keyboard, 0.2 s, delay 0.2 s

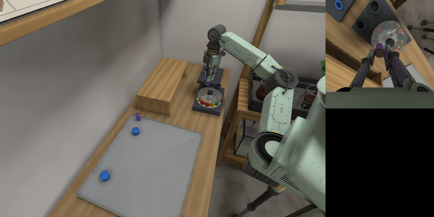R 250 571 824, -1 100 -2, 44 -1 -90, 24. Base. Camera 762, -2 71 70, 100 3 0

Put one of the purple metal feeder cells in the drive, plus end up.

> d7 f24 w24 x6
